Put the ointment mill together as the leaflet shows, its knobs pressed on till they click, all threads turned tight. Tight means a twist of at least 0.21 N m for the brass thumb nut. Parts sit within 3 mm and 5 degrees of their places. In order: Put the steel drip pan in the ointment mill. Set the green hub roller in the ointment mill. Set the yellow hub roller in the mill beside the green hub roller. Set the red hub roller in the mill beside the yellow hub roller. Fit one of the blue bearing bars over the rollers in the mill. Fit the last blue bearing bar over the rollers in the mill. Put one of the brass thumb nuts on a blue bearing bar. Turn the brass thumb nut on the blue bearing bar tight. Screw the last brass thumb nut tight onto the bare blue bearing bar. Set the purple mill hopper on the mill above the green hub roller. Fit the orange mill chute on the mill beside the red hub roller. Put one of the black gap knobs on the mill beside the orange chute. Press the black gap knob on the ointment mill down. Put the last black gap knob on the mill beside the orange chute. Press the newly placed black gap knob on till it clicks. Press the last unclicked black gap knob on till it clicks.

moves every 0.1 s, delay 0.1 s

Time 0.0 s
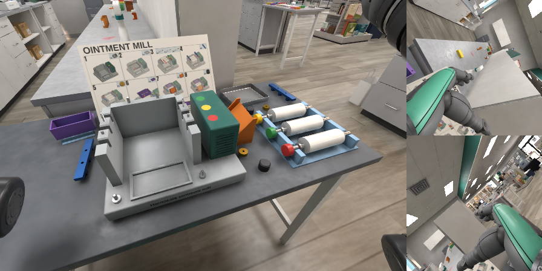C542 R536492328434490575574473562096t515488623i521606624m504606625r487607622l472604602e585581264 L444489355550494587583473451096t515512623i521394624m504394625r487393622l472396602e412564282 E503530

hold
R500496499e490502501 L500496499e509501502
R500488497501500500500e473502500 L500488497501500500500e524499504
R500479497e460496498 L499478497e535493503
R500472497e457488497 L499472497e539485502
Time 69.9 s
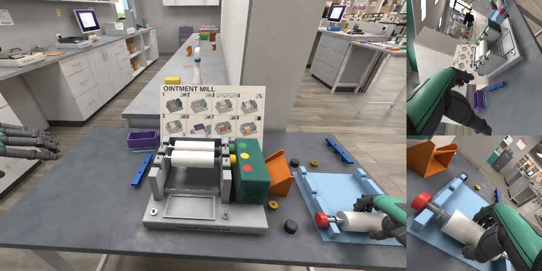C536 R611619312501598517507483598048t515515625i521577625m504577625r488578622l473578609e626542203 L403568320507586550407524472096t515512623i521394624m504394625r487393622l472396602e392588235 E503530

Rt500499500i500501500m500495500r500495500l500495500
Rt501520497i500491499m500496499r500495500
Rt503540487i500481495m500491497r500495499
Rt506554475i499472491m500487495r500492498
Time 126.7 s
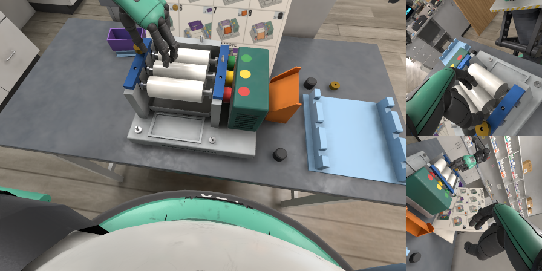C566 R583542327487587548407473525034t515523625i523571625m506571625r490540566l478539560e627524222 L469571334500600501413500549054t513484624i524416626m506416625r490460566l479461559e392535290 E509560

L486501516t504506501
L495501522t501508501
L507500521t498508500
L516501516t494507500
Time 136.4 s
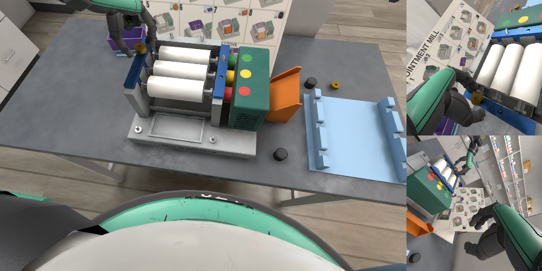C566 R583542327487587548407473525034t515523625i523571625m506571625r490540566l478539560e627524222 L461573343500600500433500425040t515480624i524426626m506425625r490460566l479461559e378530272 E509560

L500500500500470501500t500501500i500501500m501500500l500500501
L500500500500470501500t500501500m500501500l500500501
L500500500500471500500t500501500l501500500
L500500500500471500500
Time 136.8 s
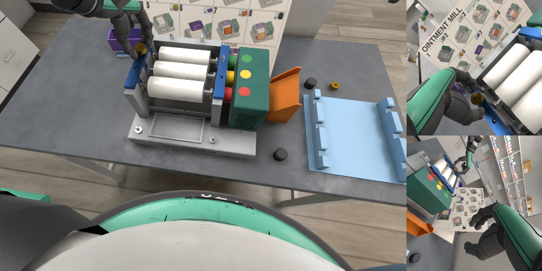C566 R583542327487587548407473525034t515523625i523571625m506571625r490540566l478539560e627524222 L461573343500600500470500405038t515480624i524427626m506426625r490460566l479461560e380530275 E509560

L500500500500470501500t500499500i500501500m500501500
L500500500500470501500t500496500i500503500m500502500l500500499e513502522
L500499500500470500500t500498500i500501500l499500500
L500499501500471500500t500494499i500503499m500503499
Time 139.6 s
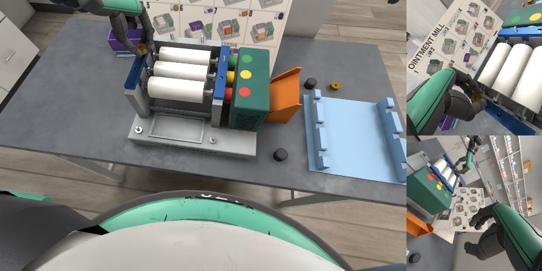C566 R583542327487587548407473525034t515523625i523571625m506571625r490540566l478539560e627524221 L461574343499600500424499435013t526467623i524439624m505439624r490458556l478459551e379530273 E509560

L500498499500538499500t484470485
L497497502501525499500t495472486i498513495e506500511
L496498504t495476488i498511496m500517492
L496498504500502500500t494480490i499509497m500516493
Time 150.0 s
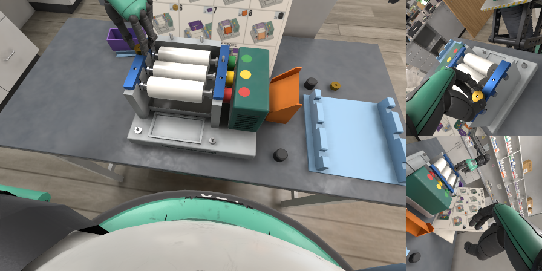C566 R583542327487587548407473525034t515523625i523571625m506571625r490540566l478539560e627524221 L461573344500600501417500556015t525468623i523433626m504442623r490457556l478458551e395534293 E509560

Lt500501500i500498500m500498500
Lt499501500i500497500m500497500
Lt498506500i500494500m500491501r500501501l500501501
Lt493511501i500494500m500486502r500501502l500500503
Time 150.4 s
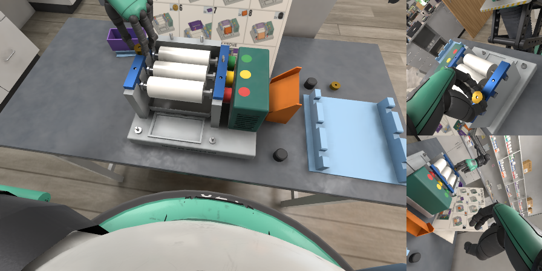C566 R583542327487587548407473525034t515523625i523571625m506571625r490540566l478539560e627524221 L461573343500600500417500556020t525470623i523430626m503440623r490457556l478458551e395534293 E509560

Lt492509501i500497500m503485502r500502506l501502505
Lt493505501i500501500m503493501r500501504l501501503
Lt496501500m503499500l501502505
Li500501500m501502500r500502503
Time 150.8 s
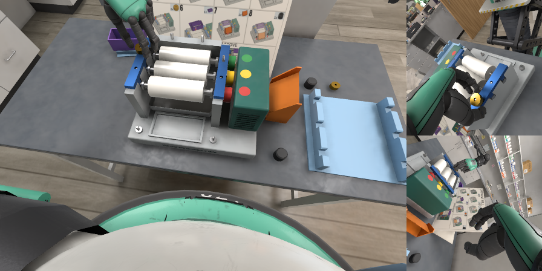C566 R583542327487587548407473525034t515523625i523571625m506571625r490540566l478539560e627524222 L461573343500600500418500557039t517480624i523427626m506425625r490459561l478460556e395534294 E509560

Lt498499500r500502503
Lr500501503l500500502
hold
R501502501t500499500 L500498500
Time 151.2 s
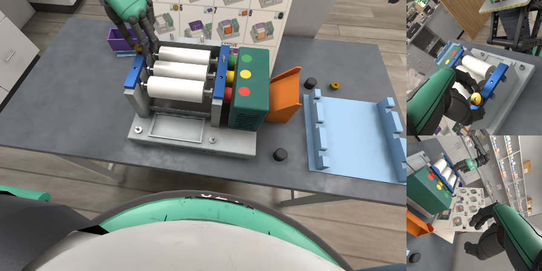C566 R583542327487587548407473525034t515523625i523571625m506571625r490540566l478539560e627524222 L461573343500600500418500558037t515479624i523427626m506427625r490461564l478461560e395534294 E509560

R505515505500502496500 L500488500r500499501
R509530509500504493500i500501500m500501500 L497477500501499500500r500499501
R513544513500506490500 L481474496505493497500
R516552516499507488500t500498500i500502500m500502500 L463479492510486494500r500500501
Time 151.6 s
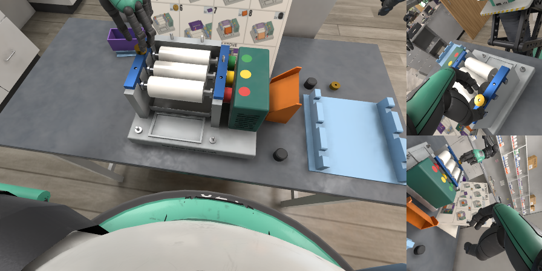C566 R587553331497588548406481529035t515522625i523572625m506572625r490540566l478539560e627525222 L458566342501600502416500555037t515479624i523427626m506427625r490460566l478461560e392532291 E509560

R516556517497507488500 L449486489513482491500
R516556518494506491500i500502500m500502500 L445489488514481490500
R519556519487505496500 L446491488514480490500
R522557521481503501500t501498500i500502500e493512543 L448492489513480490500
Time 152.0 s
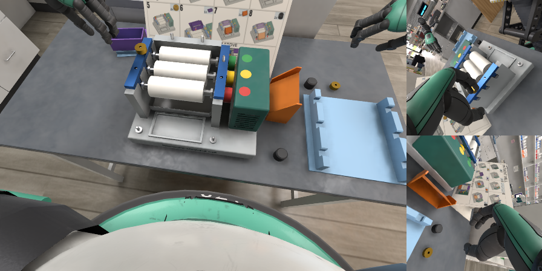C566 R595576338511592539408495538039t514520625i523574625m506574625r490540566l478539560e627529231 L438561339511597523405503531037t515479624i523427626m506427625r490460566l478461560e376527265 E509560

R522557522477502505500m500501500 L448493490513480491500
R521554522476501507500m500501500 L449493491513481491500e494482435
R517546517478500506500t500499500 L457494492511484492500
R512533513484500505500 L469495494508488494500
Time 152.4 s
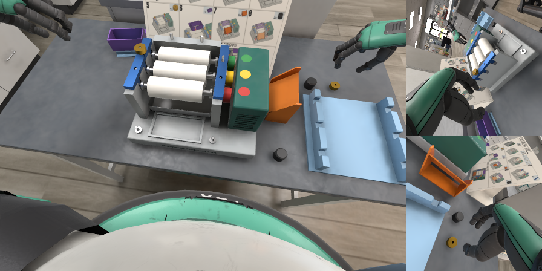C566 R603598345503600507408499540042t515519625i523575625m506575625r490540566l478539560e620536253 L417558336514589544401512507037t515479624i523427626m506427625r490460566l478461560e372519238 E509560

R507518507491501503500 L483498496504494497500
hold
hold
hold
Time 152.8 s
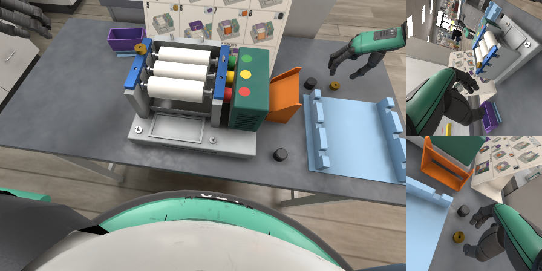C566 R604603346499600499408500540042t515518625i523575625m506575625r490540566l478539560e616539260 L413557335514587548401515502037t515479624i523427626m506427625r490460566l478461560e372518233 E509560

L500500500
hold
hold
L500501500
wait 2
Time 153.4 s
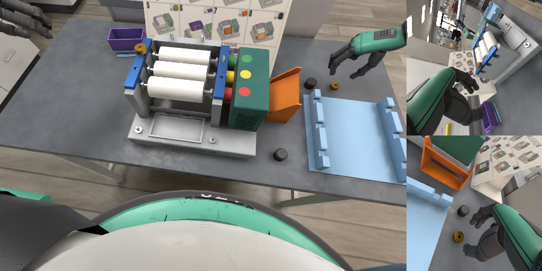C566 R604603346500600499409500540042t515518625i523575625m506575625r490540566l478539560e616539260 L413557336514587548401515502037t515479624i523427626m506427625r490460566l478461560e372518234 E509560

hold
R499506496
R499514492501500500500
R500519492
R500520495 L500499500
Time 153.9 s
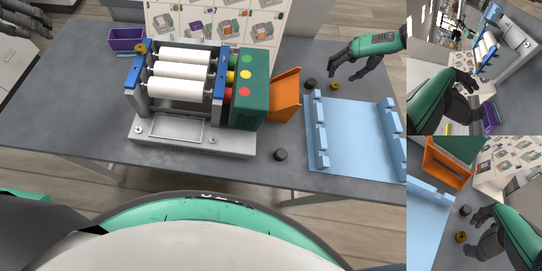C566 R604607344500600500409500540042t515518625i523575625m506575625r490540566l478539560e617540257 L413558336514587548401515502037t515479624i523427626m506427625r490460566l478461560e372518234 E509560

R499518498
R499515500
R500507501
hold
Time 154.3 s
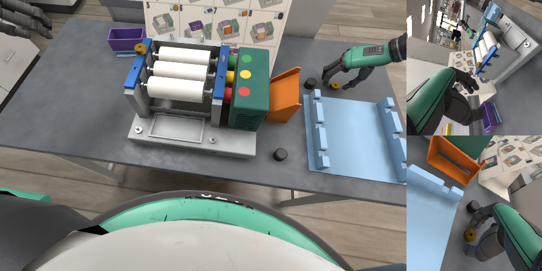C566 R604614343500600500409500540042t515518625i523575625m506575625r490540566l478539560e616543258 L413557336514587548401515502037t515479624i523427626m506427625r490460566l478461560e372518234 E509560

hold
Rt500506500i500495500m500495500
hold
R500500500m500495500
Rt500505500i500495500m500495500
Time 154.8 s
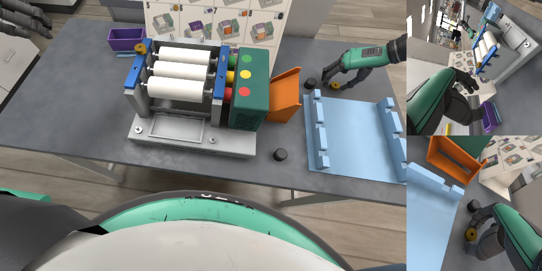C566 R604614343500600500409500540033t515523625i523571625m506571625r490540566l478539560e616543258 L413557336514587548401515502037t515479624i523427626m506427625r490460566l478461560e372518234 E509560

Rt500504500m500495500
Rt500505500i500495500m500495500
Rt500505500i500495500m500495500
Rt500505500i500495500m500495500
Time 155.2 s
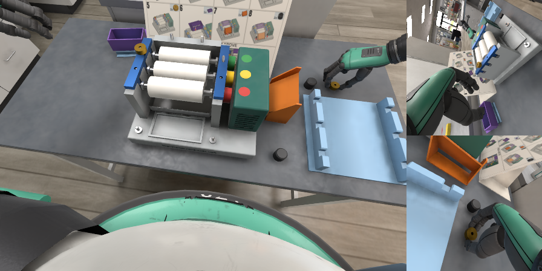C566 R604614344500600500409500540023t515528625i524566625m506565625r490540566l478539560e616543258 L413557336514587548401515502037t515479624i523427626m506427625r490460566l478461560e372518234 E509560

Rt500501500i500499500m500499500
Rt501509497i499496498m500497498r500500499l501501499
Rt501518494i499493497m499494497r500500497l501500497
Rt502523492i499489497m499491496l501500497
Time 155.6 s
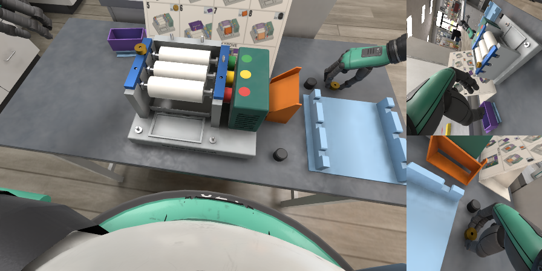C566 R604614343500600500409500540021t515529625i524565625m507563625r490540565l479539559e616543258 L413557336514587548401515502037t515479624i523427626m506427625r490460566l478461560e372518234 E509560

Rt502521493r500500497l501500497
Ri498488497m500490496r500500497l501500497
hold
Rm500491496r500500497l500500498
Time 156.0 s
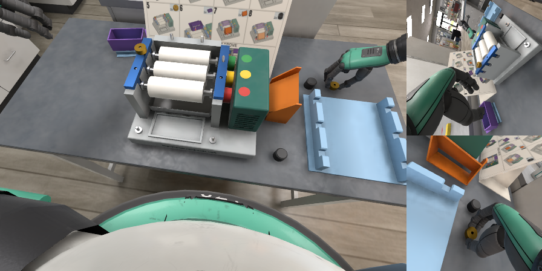C566 R604614343500600500409500540019t515531624i524565626m506563625r490540561l479539555e616543258 L413557336514587548401515502037t515479624i523427626m506427625r490460566l478461560e372518234 E509560

hold
R499492500r500501497l500500498
R496479499
R486467498
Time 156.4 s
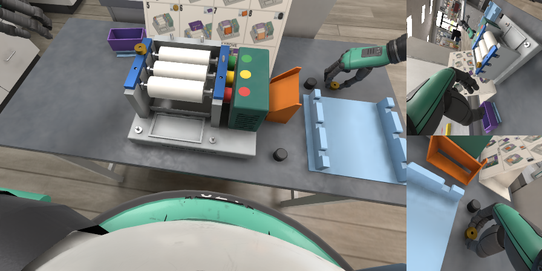C566 R604612343500600500409500540019t515530624i524565626m506563625r490540558l479539553e617542257 L413557336514587548401515502037t515479624i523427626m506427625r490460566l478461560e372518234 E509560

R471462497r500501499l500501499e509482490
R460460496
R455460496
R453462496r499501499l500501499
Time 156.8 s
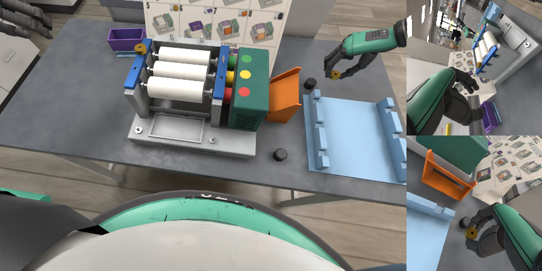C566 R592597342500600500409500540019t515530624i524565626m506563625r490541557l479540552e620535254 L413558336514587548401515502037t515479624i523427626m506427625r490460566l478461560e372518234 E509560

R452464496
R450466496
R448469495e497489508
R447472495e495488512
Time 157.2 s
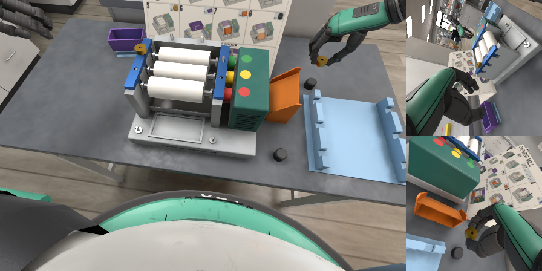C566 R572582341500600500409500540019t515530624i524565626m506563625r490542556l478541551e619531255 L413558336514587548401515502037t515479624i523427626m506427625r490460566l478461560e372518234 E509560

R446475495
R444478495
R443481495
R442485494e486492521
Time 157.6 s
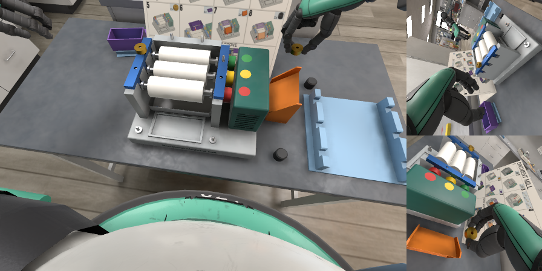C566 R550572339501600500409501540019t515530624i524565626m506563625r490542556l478541551e616528262 L413557336514587548401515502037t515479624i523427626m506427625r490460566l478461560e372518234 E509560

R442488494e482491525
R442490495e480492525
R442492495500500501500e476494527
R448493495e476493524
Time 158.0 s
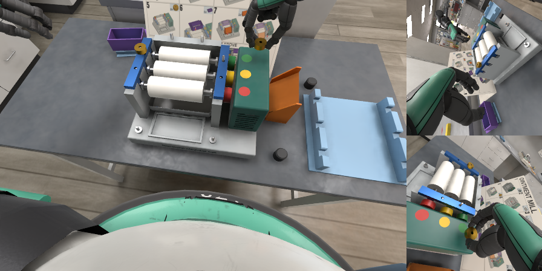C566 R526568337501600500409501540019t515530624i524565626m506563625r490542556l478541551e607524273 L413557336514587548401515502037t515479624i523427626m506427625r490460566l478461560e372518234 E509560

R461499496
R476502497
hold
hold
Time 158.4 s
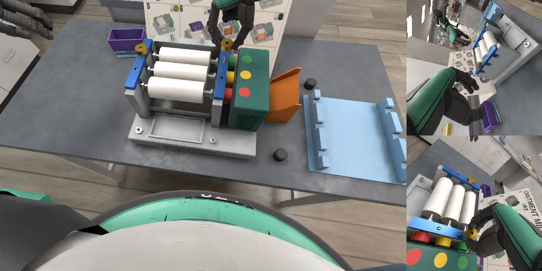C566 R512568336500600500409500541019t515530624i524565626m506563625r490542556l478541551e602524278 L413558336514587548401515502037t515479624i523427626m506427625r490460566l478461560e372518234 E509560

hold
R500499500
R499501498
R499503494500499500500
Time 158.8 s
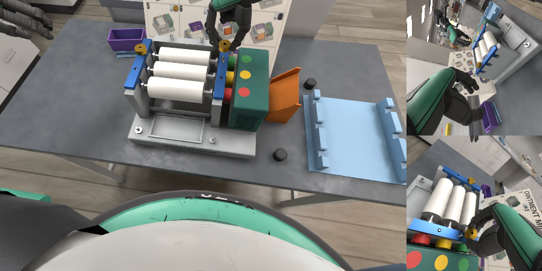C566 R511568336500600500409500541019t515530624i524565626m506563625r490542556l478541551e602524278 L413558336514587548401515502037t515479624i523427626m506427625r490460566l478461560e372518234 E509560

R500504492
hold
R501501498
R500503500
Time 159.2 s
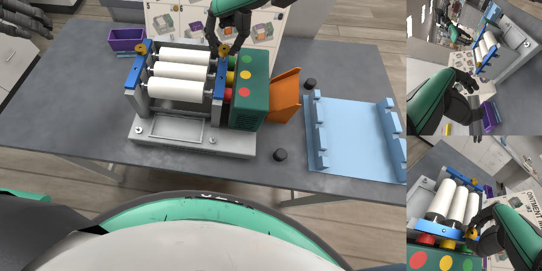C566 R511569333500600500408500540019t515530624i524565626m506563625r490542556l478541551e603525277 L413558336514587548401515502037t515479624i523427626m506427625r490460566l478461560e372518234 E509560

R500506500
R500507500
R501505500
hold
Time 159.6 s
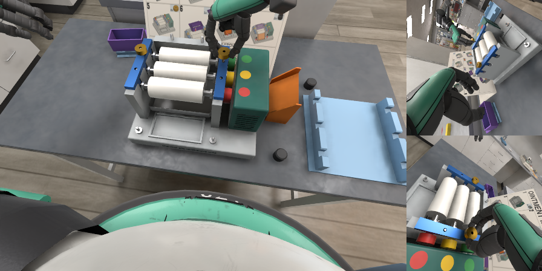C566 R511572333500600500408500540019t515530624i524565626m506563625r490542556l478541551e603526277 L413558336514587548401515502037t515479624i523427626m506427625r490460566l478461560e372518234 E509560

R500500500i498487495m500492497r500501499l500501500
hold
hold
R500503500
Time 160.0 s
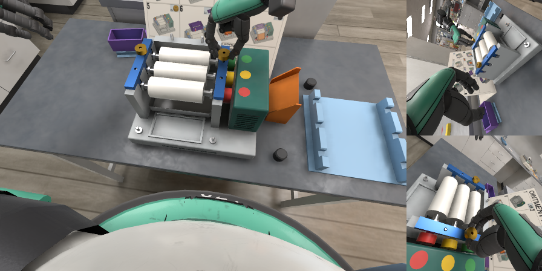C566 R511572333500600500408500540019t515530624i524564625m507563625r490543556l478542551e603526277 L413558336514587548401515502037t515479624i523427626m506427625r490460566l478461560e372518234 E509560

R500505500500501500500
R500504500500508501500
R501501500500515501500
R501501500500519500500e505491496
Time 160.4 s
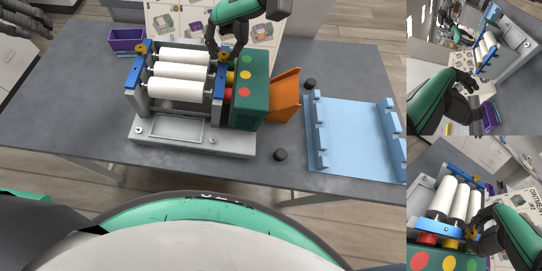C566 R511573334499600500411499546019t515530624i524564625m507562625r490543556l478542551e604526277 L413558336514587548401515502037t515479624i523427626m506427625r490460566l478461560e372518234 E509560

R500501500500520500500
R500501500500520500500
R500501500500518500500t502515496i499491498m499494498
R499501500500509500500t501505499i500497500m500498500
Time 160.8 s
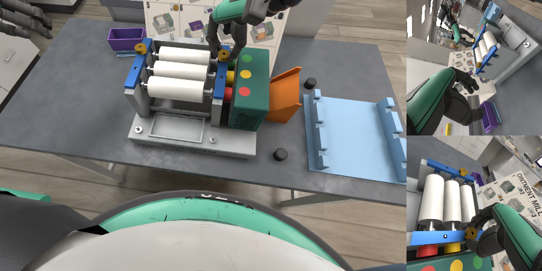C566 R511573333499600500427499569019t515530624i524564625m507562625r490543556l478542551e604522276 L413557336514587548401515502037t515479624i523427626m506427625r490460566l478461560e372518234 E509560

R498500501500500500500t500499500i500501500m500501500
R497500502500494500500t500499500i500502500m500501500
R496500502500493500500t500502500i500500499m500499500
R496499502500493500500t500502500i500501500m500501500
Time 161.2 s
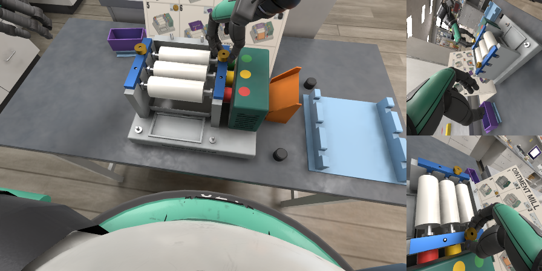C566 R511573334499600500427499569024t515526625i524566625m506563625r490543556l478542551e603523277 L413557336514587548401515502037t515479624i523427626m506427625r490460566l478461560e372518234 E509560

R496499502500493500500t500501499i500502500m500503500
R495499502500493500500t501496499i500509501m500510500r500499502l500499502e498498502
R495499502500493500500t501502498i500503500m500504500r500498504l501498503
R496499502501493500500t501498499i500506500m500507500r500499503l500499502
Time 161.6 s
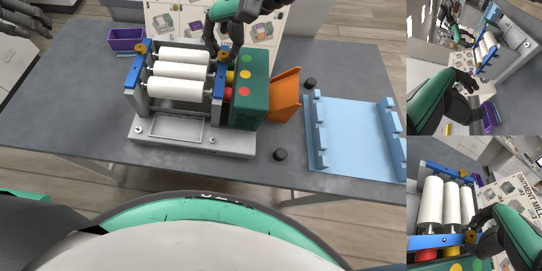C566 R509573334499600500421500562035t515520625i524571625m506569625r490542557l478541552e602522278 L413557336514587548401515502037t515479624i523427626m506427625r490460566l478461560e372518234 E509560

R496499502501493500500m500503500r500497504l501498503
R496498502500493500500t500496499i500509500m500509500r500499505l501498503
R496498502500493500500t500500499i500505500m500504500l501498503
R496498502500493500500t500496499i500508500m500508500r500501503l501500502
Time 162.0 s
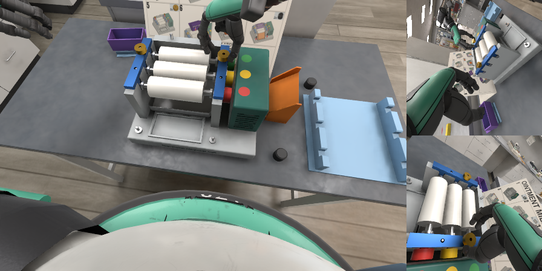C566 R508572335500600500416499554048t515514624i524577625m506576625r490540563l479539556e601523279 L413557336514587548401515502037t515479624i523427626m506427625r490460566l478461560e372518234 E509560

R497498502500494500500t500494500i500507500m500508500r500500502l501500502
R498498501500496500500t499495500i500505500r500500502
Rt499497500m500503500
Rt499500500l500501501
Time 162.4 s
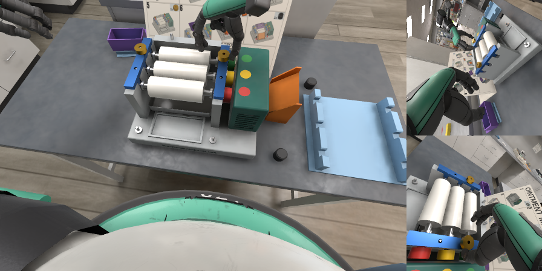C566 R507572335499600501412499548062t515508624i524584625m506584625r490540565l479538558e600524280 L413557336514587548401515502037t515479624i523427626m506427625r490460566l478461560e372518234 E509560

Rt500502501
R498500499
R490501495500500499500l500500501
R482501493
R477500498
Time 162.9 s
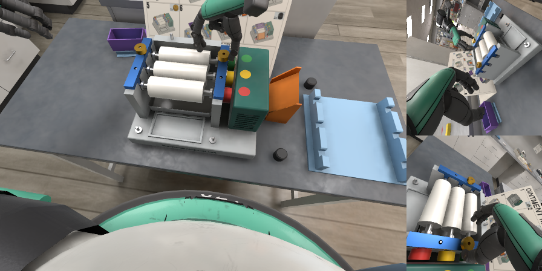C566 R504572334500600500412500548064t514505624i524584625m507584625r490540566l479539559e598524281 L413557336514587548401515502037t515479624i523427626m506427625r490460566l478461560e372518234 E509560

R478500506t501507500
R485500516t500509500
R495500521500500500500t497510500e487498508
R508500521
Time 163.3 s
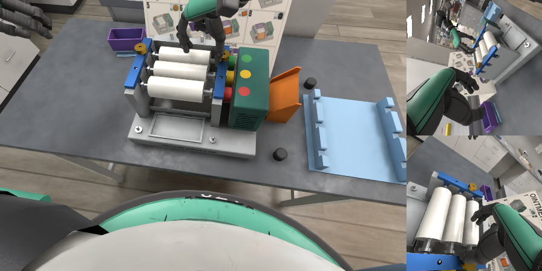C566 R498572337500600500412500548061t519509624i524584625m507584625r490540566l479539560e592523286 L413557336514587548401515502037t515479624i523427626m506427625r490460566l478461560e372518234 E509560

R517499515t497502500
R521499503t499498500
R519499493t500497500
R512500484t501496500
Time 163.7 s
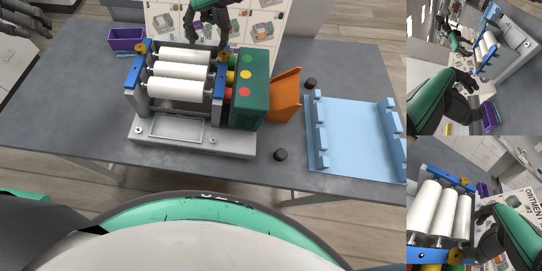C566 R504572341500600500412500548057t514513624i524584625m507584625r490540566l479539560e596524283 L413557336514587548401515502037t515479624i523427626m506427625r490460566l478461560e372518234 E509560

R504500479t502495500
R493500479t505494500
R483500483t507498500
R477500494t508502500
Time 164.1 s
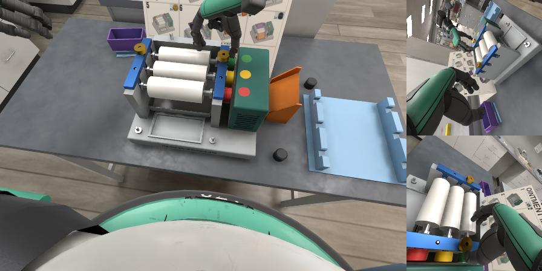C566 R504572335500600500412500547065t511504624i524584625m507584625r490540566l479539560e598524281 L412557336514587548401515502037t515479624i523427626m506427625r490460566l478461560e372518234 E509560

R477499505t506506501
R485499516t503507501e483497511
R495500521t499507500
R507500520t497503500
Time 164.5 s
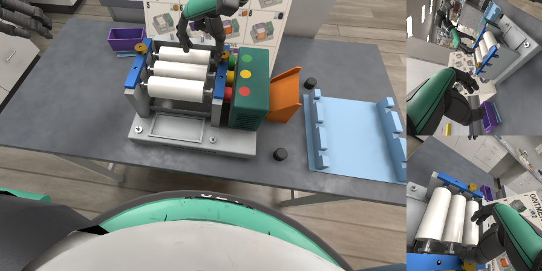C566 R498572337501600500412501548061t521508625i524584625m507584625r490540566l479539560e592523285 L413557336514587548401515502037t515479624i523427626m506427625r490460566l478461560e372518234 E509560

R517500515t493502500
R521500503t496499500
R521500493t496495500
R514500484t497493500
